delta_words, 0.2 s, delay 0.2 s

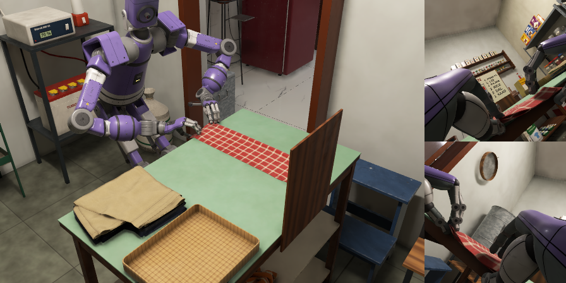R -91 965 1571, 81 58 -9, 57 -82 -5, 32, tips 15 23 124, 21 70 125, 4 70 125, -13 70 122. L -17 955 1656, 20 57 -79, -13 82 56, 0, tips 14 -38 125, 21 -52 126, 3 -51 125, -12 -47 122. Base. Camera 1766, -1 54 84, 100 2 0

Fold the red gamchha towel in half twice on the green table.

R up 2 close 12t500506500i500492500m500493500r500492500 L right 0t505462480i497523489m502511494r500500500 B500500500
